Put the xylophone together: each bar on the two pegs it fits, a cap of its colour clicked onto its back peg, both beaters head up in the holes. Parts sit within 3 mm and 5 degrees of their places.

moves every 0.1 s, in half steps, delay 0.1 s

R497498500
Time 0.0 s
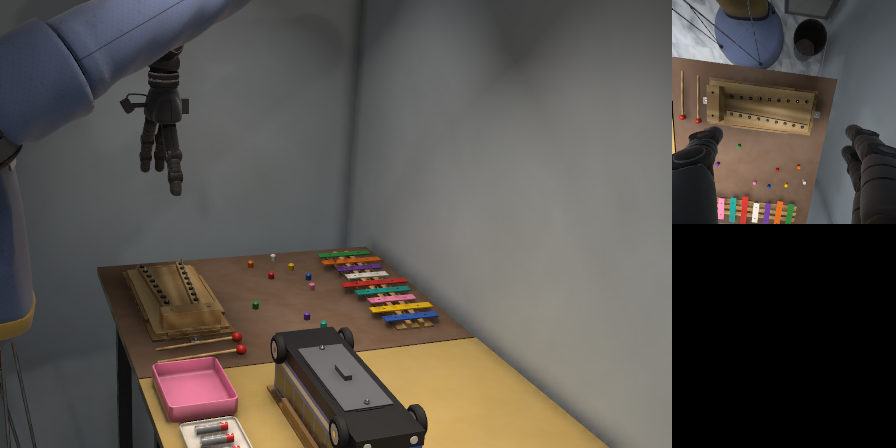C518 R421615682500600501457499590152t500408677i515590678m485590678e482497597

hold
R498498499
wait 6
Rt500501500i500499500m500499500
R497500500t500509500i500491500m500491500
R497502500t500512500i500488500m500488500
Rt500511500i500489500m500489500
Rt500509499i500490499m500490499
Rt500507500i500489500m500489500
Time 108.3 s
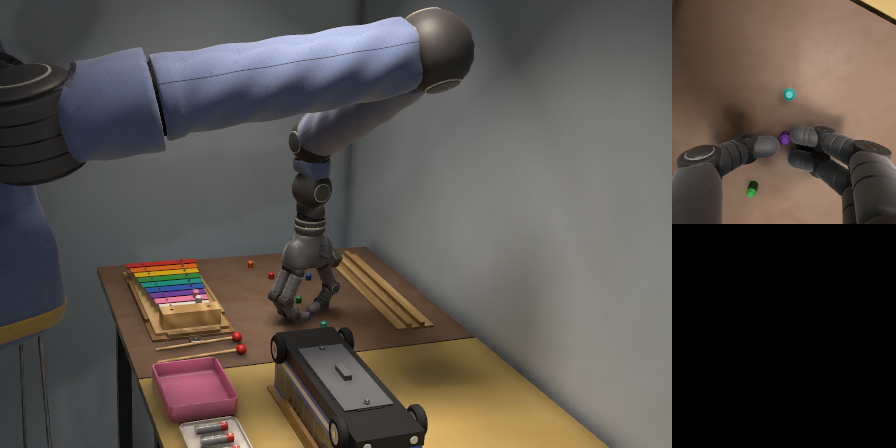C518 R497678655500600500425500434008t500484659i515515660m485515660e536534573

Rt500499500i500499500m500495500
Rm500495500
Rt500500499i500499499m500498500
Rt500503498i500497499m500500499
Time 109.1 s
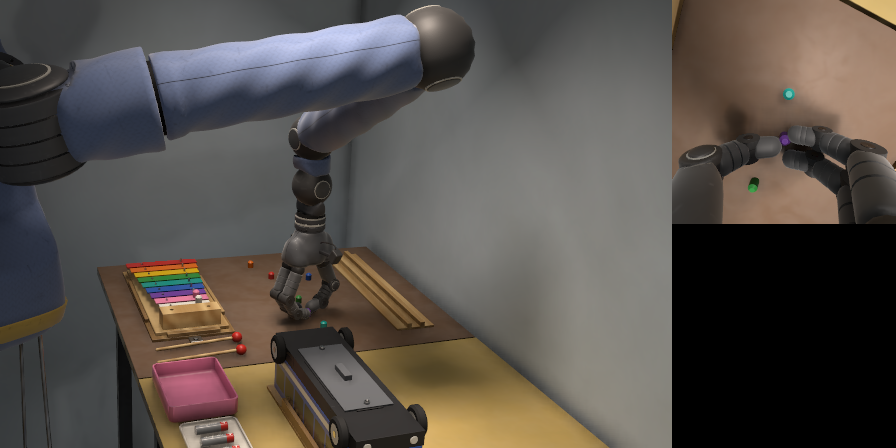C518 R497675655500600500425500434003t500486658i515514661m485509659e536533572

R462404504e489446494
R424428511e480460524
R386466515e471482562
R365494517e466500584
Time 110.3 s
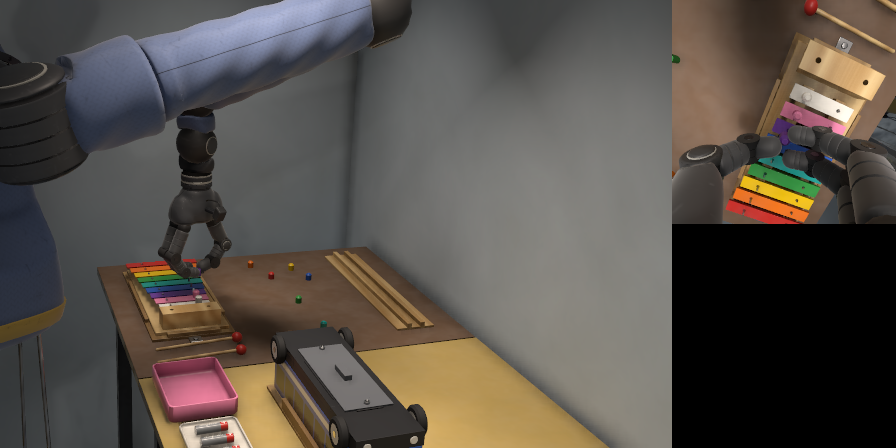C518 R441660662501600500425501434003t500486658i515513660m485509659e516523606

hold
hold
hold
R497510499
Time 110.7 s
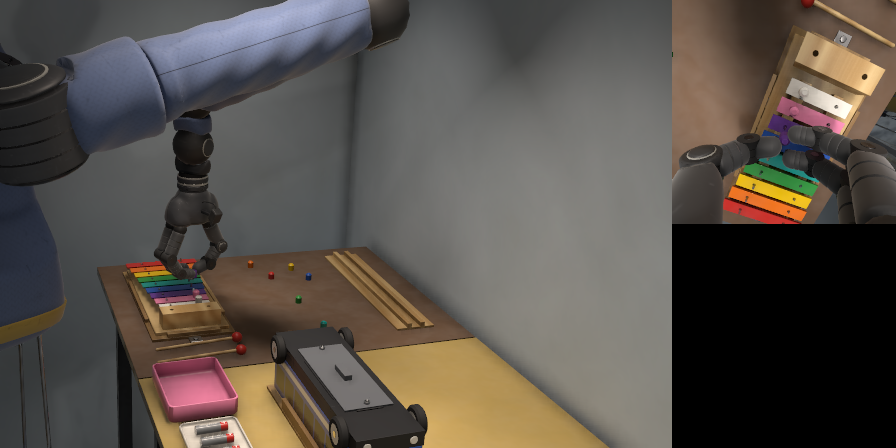C518 R439661663500600500425500434003t500486658i515513660m485509659e515524608

R497522499
R497526499
R497524499
R497520499
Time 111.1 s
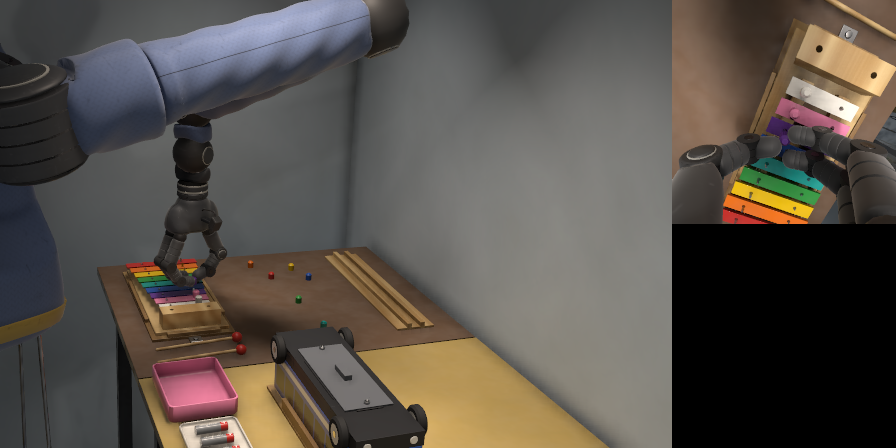C518 R439666662500600500425500434003t500486658i515513660m485509659e515527609

R498516501
R498508501
hold
hold
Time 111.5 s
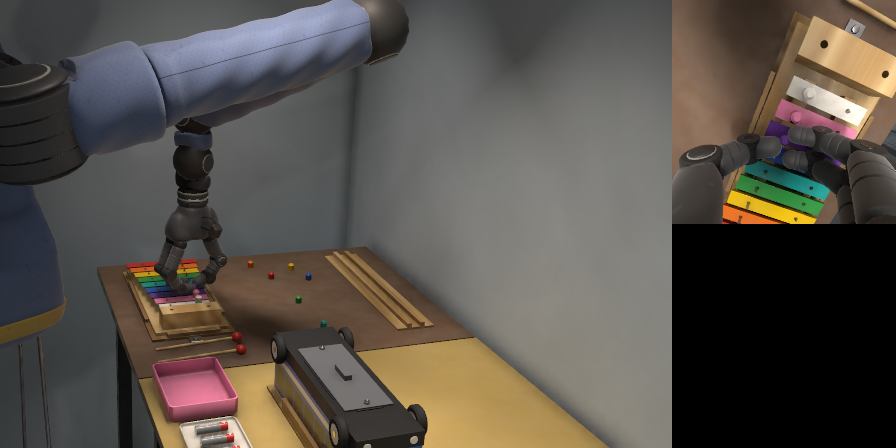C518 R439669662500600500425500434003t500486658i515514660m485509659e515530609

Rt500505497i500493496m500497498
Rt500510495i500489494m500493496
Rt500514492i500486492m500490494
Rt500510495i500488494m500495498
R497504499t500510494i500487493m500498499
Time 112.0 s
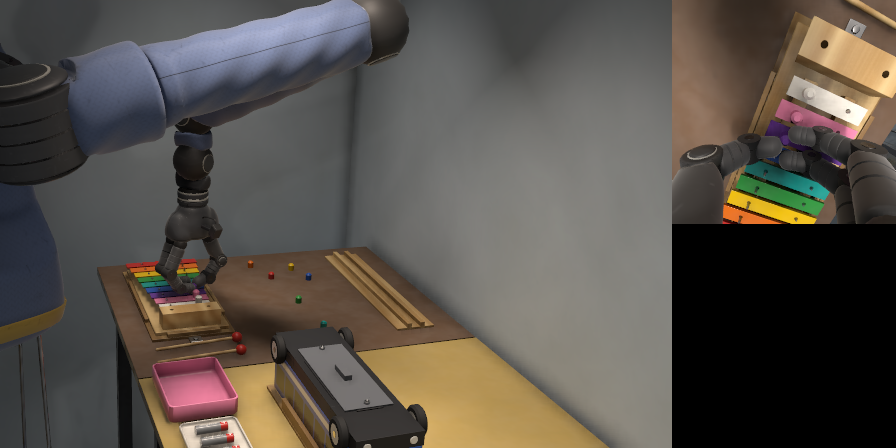C518 R439669662500600500425500434000t500487658i515514660m485503656e515530609

R496510500t500512493i500485492m500499500
R496514500i500484492m500497499
R496518500t500513493
R496516500t500513492i500485493
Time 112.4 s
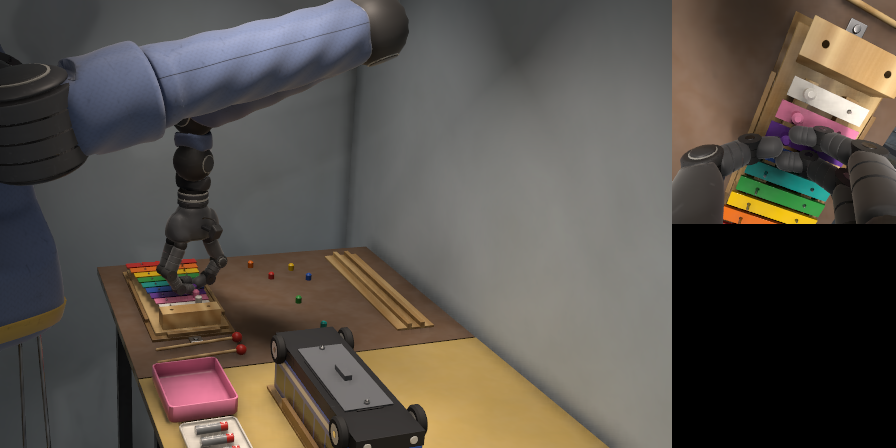C518 R439669662500600500425500434000t500487658i515515660m485501655e515530610

hold
hold
R495504498t500507496i500492497m500499499
R495496498t500500501i500499500m500499500
Rt500498500i500501500m500501500
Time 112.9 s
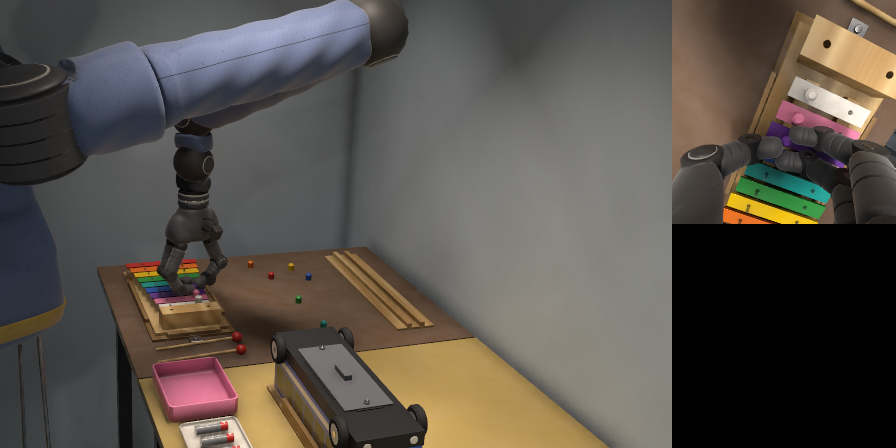C518 R439670662500600500425500434000t500488657i515515660m485501655e515531610

R496494500t500497500i500503500m500503500
R496478500t500496500i500504500m500505500e498484496
R502460504t500494501i500506500m500511502e499470489
R526452523t500496500i500503500m500512503e507466477
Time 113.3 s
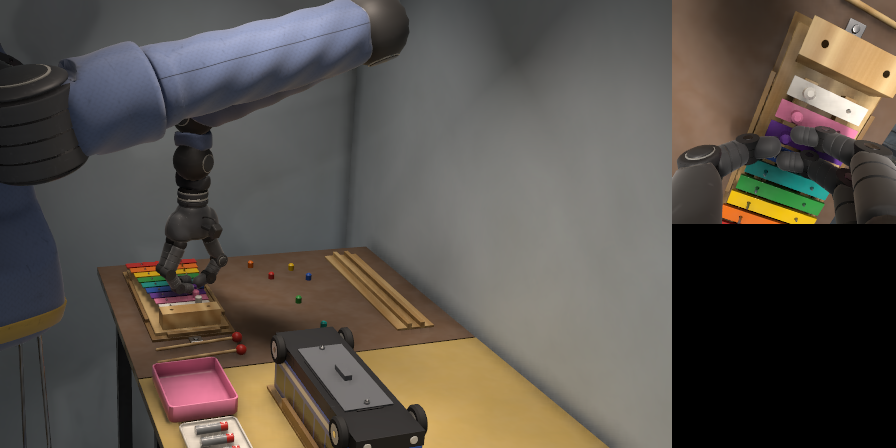C518 R439668662500600500425500434003t500485658i515517660m485503655e515529609

R556456545t500498500i500499500m500511503e515474469
R580476565m500507503e513488476
R594496576i500498500m500504502e511504486
R599506582e508512494
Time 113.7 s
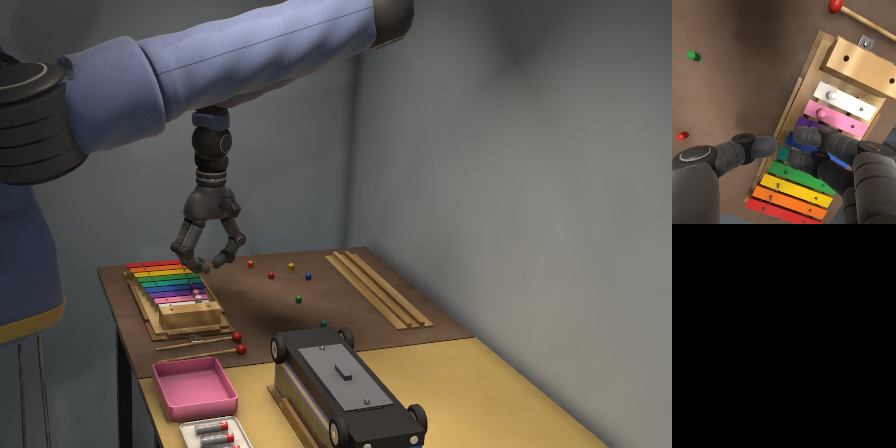C518 R449660671500600500425500434014t500481658i515519660m485516658e517523605

R597506583e502514504
R596508581e498514510
R596508580e494516516
R596508580e491518519
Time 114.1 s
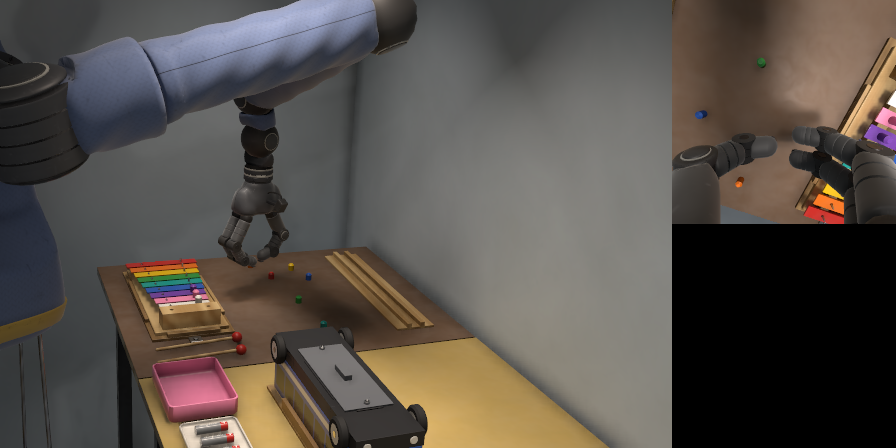C518 R471662688499600499425499434014t500481658i515518660m485517660e517525605

R594508576e486520526
R580512565e485524529
R561516551e486528528
R536524530e492530521
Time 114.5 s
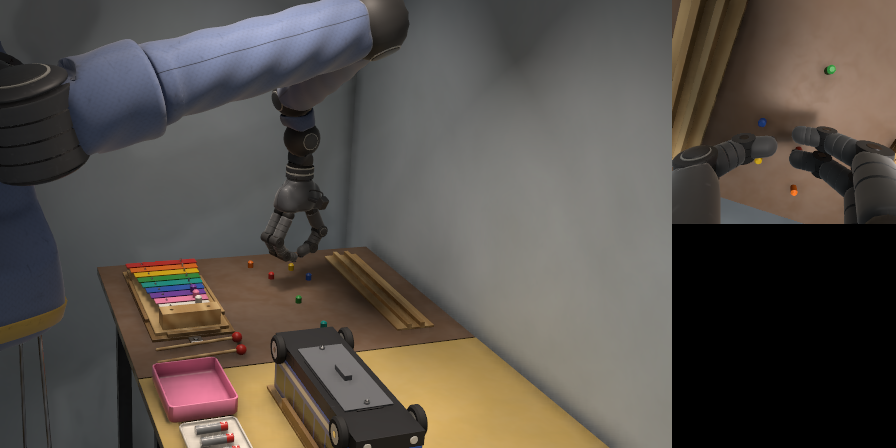C518 R491664704499600499425499434014t500481658i515518660m485517660e515528610

R513526514e497526512
R499516503e497514508
R496504502e498510505
Re501510502
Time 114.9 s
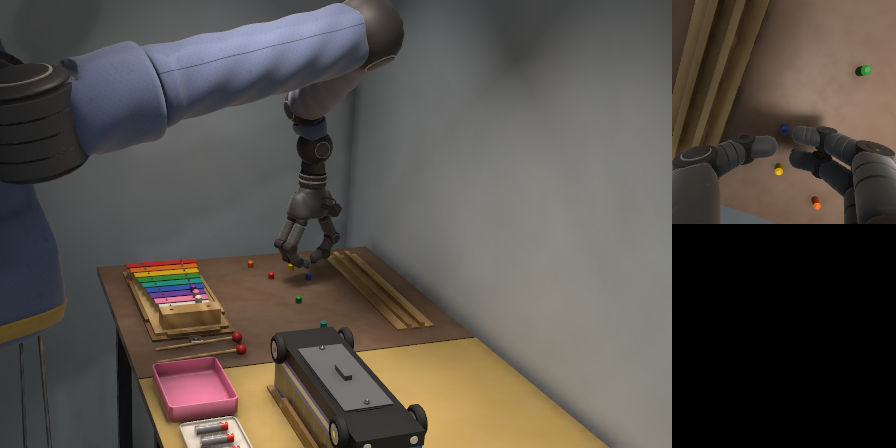C518 R496669708500600500425500434014t500481658i515518660m485517660e513532613

R497498499
R497500499
R497508499
R498518501
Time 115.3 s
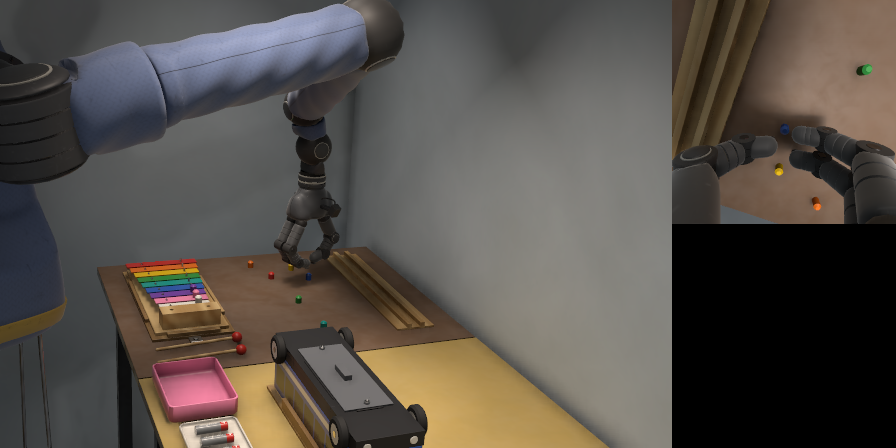C518 R496670708500600500425500434014t500481658i515518660m485517660e514533613

R498524501
R497528499
R497524499
R497516499t500504500i500496500m500496500
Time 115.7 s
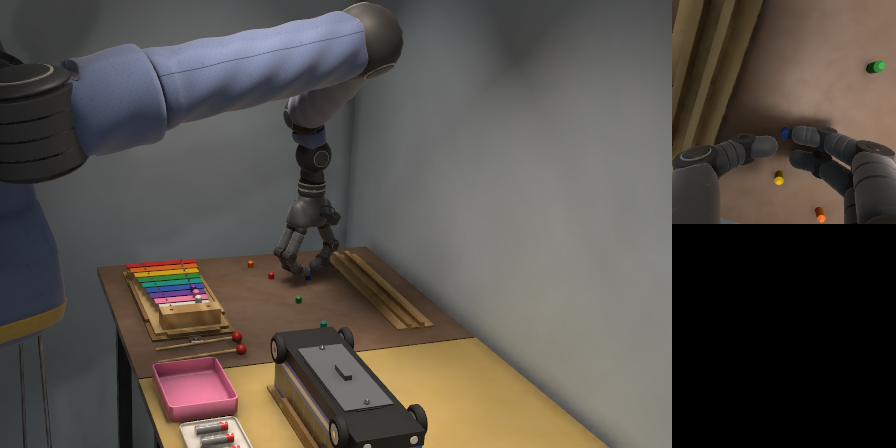C518 R496675708500600500425500434014t500481658i515518660m485517660e514536614

R497506499t500505500i500495500
Rm500496500
Rt500504500i500495500m500495500
Rt500498500i500501500
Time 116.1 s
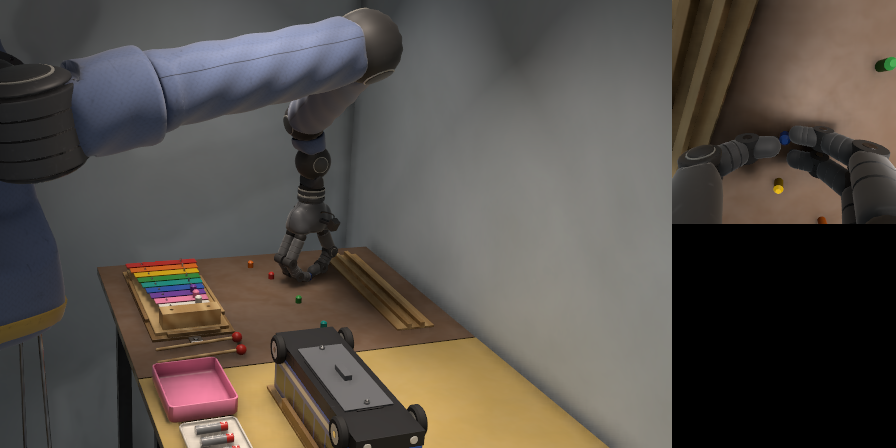C518 R496677708500600500425500434007t500485658i515515660m485514660e514538614

Ri500501500m500496501
Rm500495500
Rt500502499i500497499m500500499
Rt500504499i500496499m500500499
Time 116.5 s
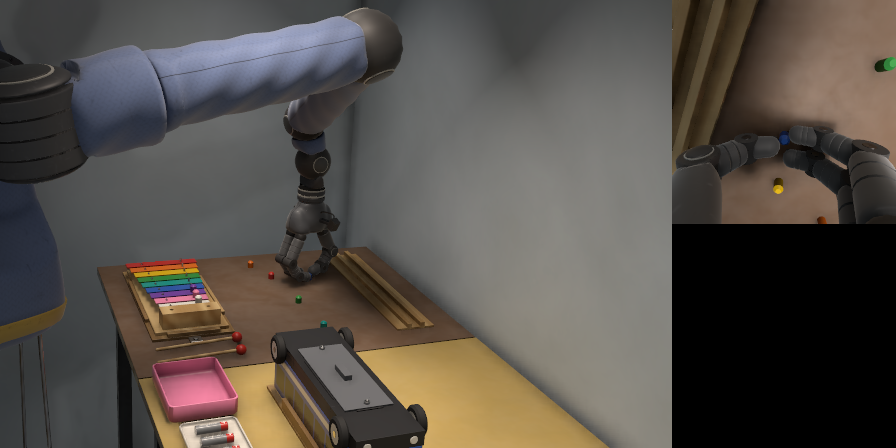C518 R496677708500600500425500434006t500483658i515515660m485509660e514538614

R497498499t500503501i500497500m500498500
Rt500500501i500500499m500499500
Rt500501499i500498498m500498499
R497494499t500502498m500499499
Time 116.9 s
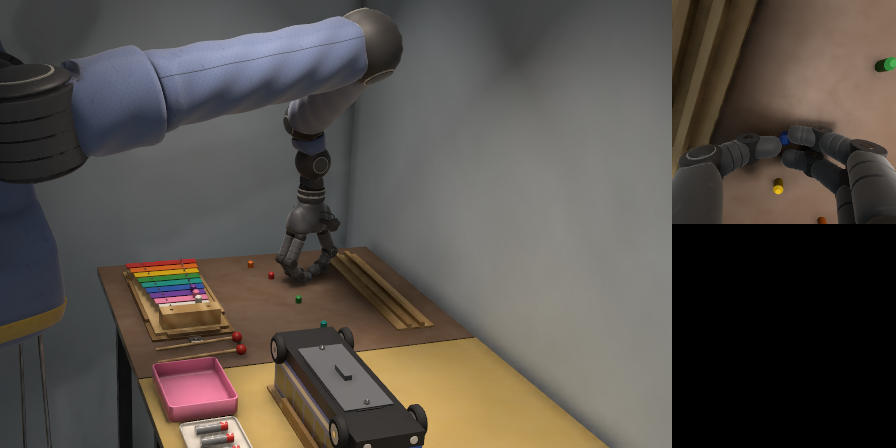C518 R496677708500600500425500434003t500485659i515514660m485508660e514538614

R497478499t500503498i500497499m500498499e496488502
R497454499e499474494
R488422492m500499500e500456487
R472404482e502444479
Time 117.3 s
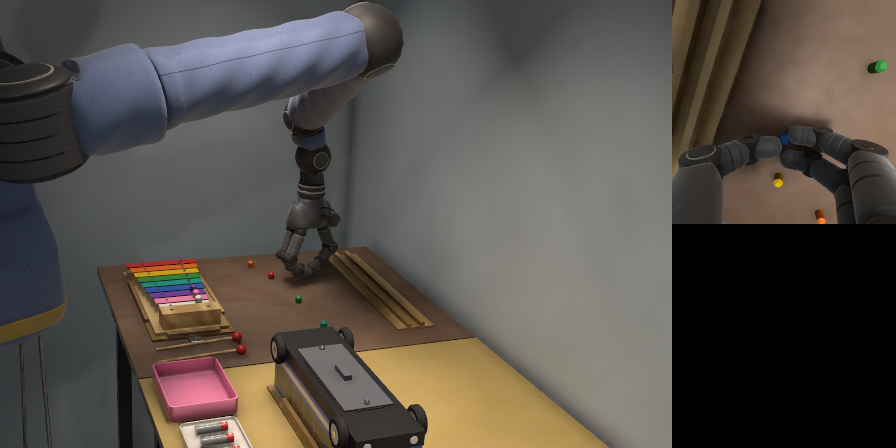C518 R496673708500600500425500434002t500486658i515514660m485506659e514535613

R436426461e504452476
R405464440e508474479
R391492429e509492485
R386498429e506498493
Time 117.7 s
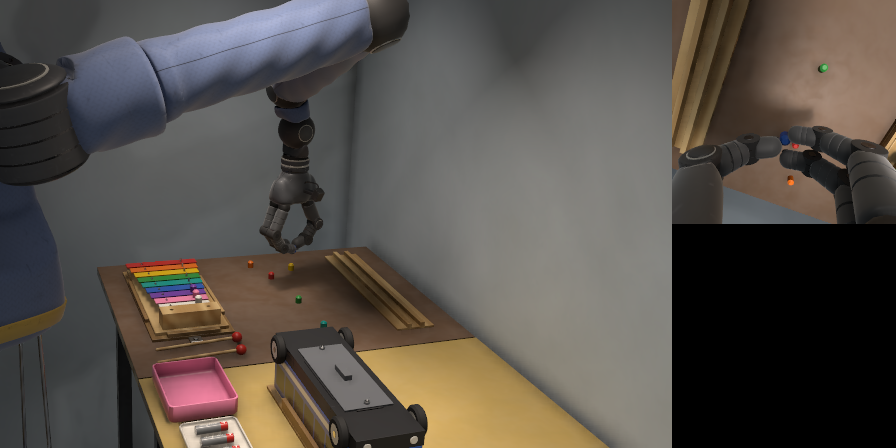C518 R484659700501600501425501434001t500486658i515514660m485506659e515524607

R385502427e502502499
R385500427e496504506
R388500428e493504510
R392500431e490506516
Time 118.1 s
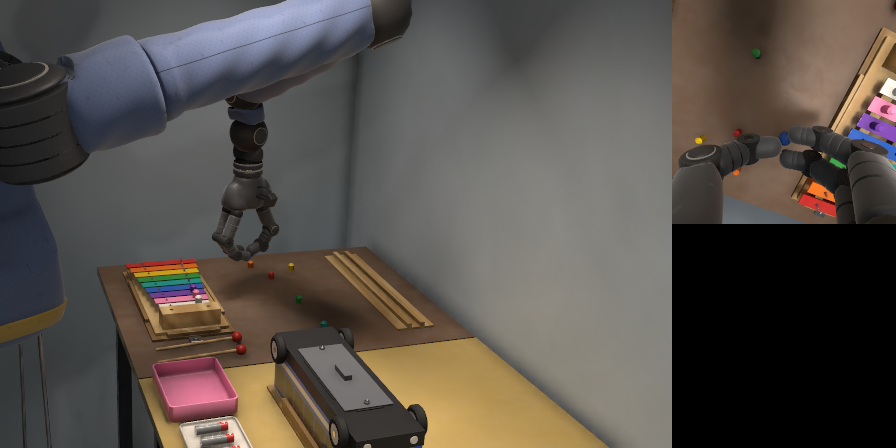C518 R461659685501600501425501434001t500486658i515514660m485506659e515523607

R402500439e489508518
R420502451e489508518
R445506466
R466510478
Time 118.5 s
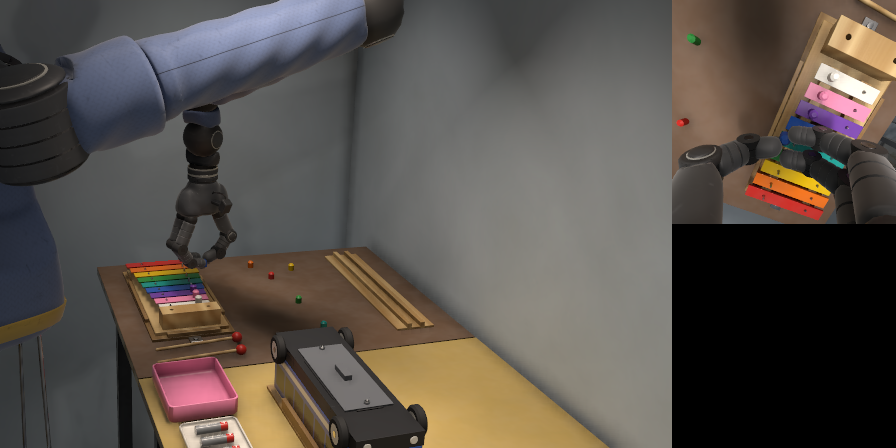C518 R441660672501600501425501434001t500486658i515514660m485506659e513523610

R484508490
R494502496
hold
hold
